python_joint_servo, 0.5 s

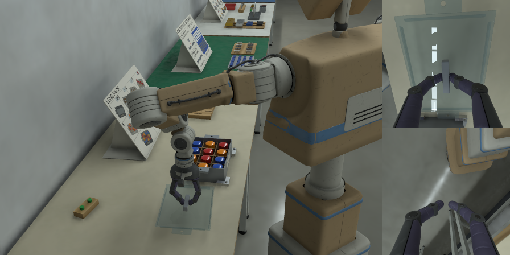R joints 89 54 -122 128 -63 -20 82, 249 -321 96, 0 1 -100, 21 98 1, 8, tips 0 -13 146, 0 12 146. L joints 77 75 -117 124 -57 -24 6, 208 409 63, 0 0 -100, 59 81 0, 7, tips 0 12 145, 0 -12 146. Torso joints 596. Base. Camera -808 948 933, 77 -43 -46, -51 -86 -4
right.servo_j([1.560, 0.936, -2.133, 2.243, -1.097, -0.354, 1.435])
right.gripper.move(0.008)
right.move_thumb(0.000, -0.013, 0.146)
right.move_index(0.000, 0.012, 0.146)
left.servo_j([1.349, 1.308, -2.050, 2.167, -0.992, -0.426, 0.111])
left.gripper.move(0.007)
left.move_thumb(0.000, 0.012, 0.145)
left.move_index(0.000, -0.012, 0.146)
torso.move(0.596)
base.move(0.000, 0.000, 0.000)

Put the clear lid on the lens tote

right.servo_j([1.560, 0.936, -2.133, 2.242, -1.097, -0.354, 1.434])
right.move_index(0.000, 0.012, 0.147)
left.servo_j([1.491, 1.387, -1.961, 2.318, -1.222, -0.332, 0.241])
left.gripper.move(0.000)
left.move_thumb(0.000, -0.015, 0.130)
left.move_index(0.000, 0.026, 0.121)
